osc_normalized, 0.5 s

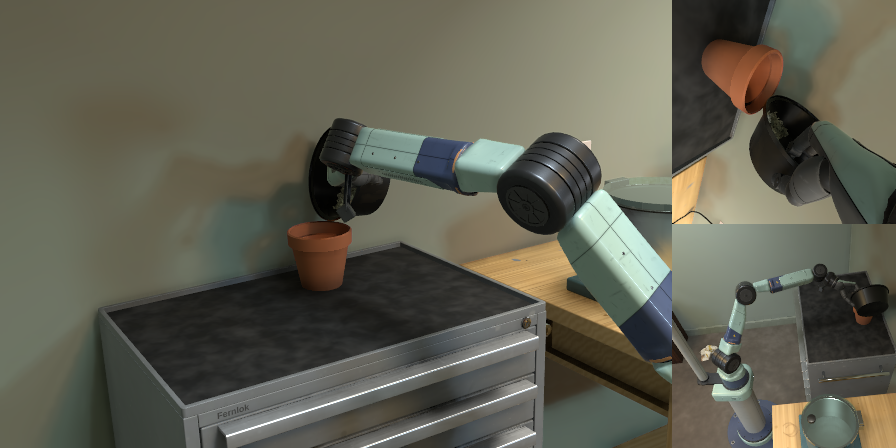R 702 179 211, 37 -86 -35, 88 44 -18, 0, tips 16 36 124, 21 49 125, 3 47 123, -13 46 121, -27 52 109. Camera -664 844 571, 88 -38 -28, -41 -91 -4

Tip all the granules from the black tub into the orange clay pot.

[-0.003, 0.030, 0.010, -0.109, -0.003, -0.022, 1.00, 0.000, 0.000, 0.000, 0.000, 0.000, 0.000, 0.003, -0.005, -0.006, 0.000, 0.000, 0.000, 0.000, 0.000, 0.000]
